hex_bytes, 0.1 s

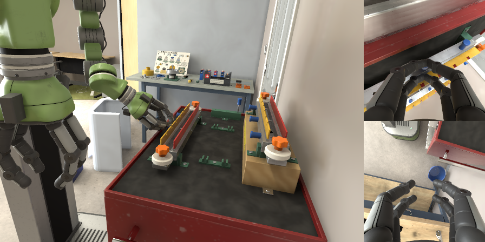R -195 213 298, 0 100 0, 100 0 2, 35, tips 19 -26 147, 18 26 147, -18 25 147, -18 -25 147. L -36 302 729, 77 61 15, 23 -50 84, 0, tips 19 9 145, 18 0 142, -18 -5 147, -18 5 147. Base. Camera 1315, 2 37 93, 100 -5 0

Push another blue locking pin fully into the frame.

800800800800800800B7D8008008008008008008008008008008008007F77F9802800800800FFF8048AA86980071C8A680070E8C28008ED8C2800800800
